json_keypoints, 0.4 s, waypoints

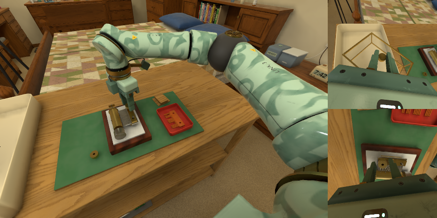R 578 -114 891, -1 0 -100, -98 -22 1, 35. L 608 324 994, 74 -36 -57, -44 -90 0, 21. Base. Head -31 45. Camera 205 -42 1225, 60 -37 -71, -52 -86 0
{"right": {"points": [578.7, -114.2, 1011.0, 605.1, -108.3, 890.9, 551.0, -120.4, 891.2]}, "left": {"points": [519.8, 368.0, 1062.1, 599.0, 306.0, 993.6, 617.2, 342.7, 993.6]}, "base": [0.0, 0.0, 0.000], "head": [-0.543, 0.787]}

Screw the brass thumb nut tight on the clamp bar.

{"right": {"points": [577.6, -114.4, 1010.2, 589.0, -89.0, 890.2, 565.9, -139.3, 890.2]}, "left": {"points": [519.5, 368.1, 1062.6, 603.4, 315.5, 994.2, 612.3, 333.5, 994.2]}, "base": [0.1, -0.1, 0.000]}
